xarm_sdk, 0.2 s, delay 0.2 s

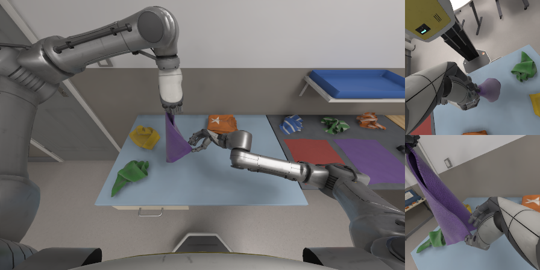R 526 46 982, -21 78 -59, 96 27 0, 29, tips 15 28 134, 25 74 135, 6 74 136, -11 74 131. L 537 112 1193, 43 8 -90, 89 16 43, 0, tips 18 -48 134, 27 -57 137, 6 -47 133, -12 -51 131. Base. Head 0 48. Camera 135 0 1498, 67 0 -75, 0 -100 0
right.set_servo_cartesian([526.1, 45.7, 982.2, 179.7, -54.0, 105.6])
right.set_gripper_position(240)
right.move_thumb(14.9, 28.2, 133.7)
right.move_index(25.3, 73.8, 135.0)
right.move_middle(6.4, 73.6, 135.7)
right.move_ring(-11.4, 73.8, 131.0)
left.set_servo_cartesian([537.3, 112.0, 1193.3, 154.2, -0.2, 100.1])
left.set_gripper_position(0)
left.move_thumb(18.1, -47.8, 133.7)
left.move_index(27.3, -56.7, 136.5)
left.move_middle(5.7, -47.2, 133.0)
left.move_ring(-11.6, -51.4, 131.2)
base.move(0.0, 0.0, 0.0)
head.move(-0.1, 48.0)

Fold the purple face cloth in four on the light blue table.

right.set_servo_cartesian([524.3, 55.4, 975.7, 179.7, -53.8, 105.4])
right.set_gripper_position(244)
right.move_thumb(14.3, 27.3, 133.9)
right.move_middle(6.3, 73.8, 135.7)
right.move_ring(-11.4, 74.3, 131.0)
left.set_servo_cartesian([537.4, 112.1, 1193.4, 154.2, -0.2, 100.1])
left.move_thumb(23.6, -86.1, 111.4)
left.move_index(18.0, -29.2, 123.2)
left.move_middle(4.7, -39.1, 127.7)
left.move_ring(-11.6, -52.2, 131.2)
base.move(0.2, -0.1, 0.0)
